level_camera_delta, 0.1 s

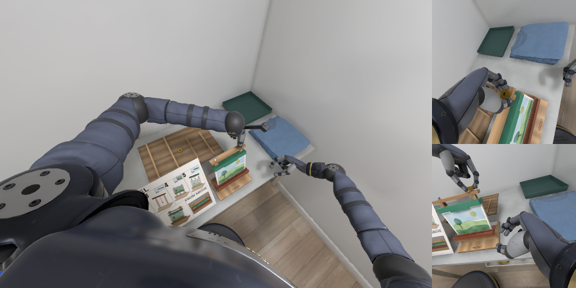R 283 642 297, -74 65 -18, -23 0 97, 25, tips 16 27 124, 23 68 126, 7 67 125, -10 40 66, -22 39 60. L 114 547 385, 11 98 -18, -20 -16 -97, 19, tips 17 -31 124, 24 -64 125, 6 -65 125, -10 -40 61, -21 -40 55. Base. Head 22 55. Camera 1586, 0 82 57, 100 0 0

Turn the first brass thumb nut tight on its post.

R501500500500500500499t500500500i500500500m500500500r500500500l500500500 L499500500506551489485t499489497i499506498m500506498r500499497l500500499 B500500500 E499500
